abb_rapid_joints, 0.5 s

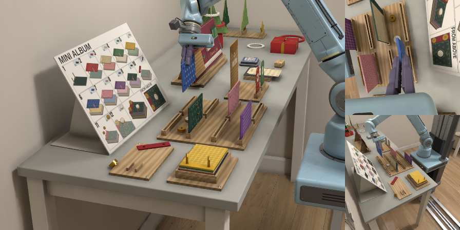R joints 16 31 -1 90 8 92 34, 569 -36 165, -4 60 -80, 100 0 -5, 3. Torso joints 417. Camera 22 1585 683, 32 -87 -38, -94 -34 -2
MoveAbsJ [15.8,30.6,-0.6,89.9,8.2,91.6,33.5], vmax, fine, tool0;
g_MoveTo 2.6;
Set_torso [417.1];

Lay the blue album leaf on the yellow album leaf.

MoveAbsJ [5.5,30.6,0.9,88.1,1.8,105.0,48.5], vmax, fine, tool0;
g_MoveTo 0.0;
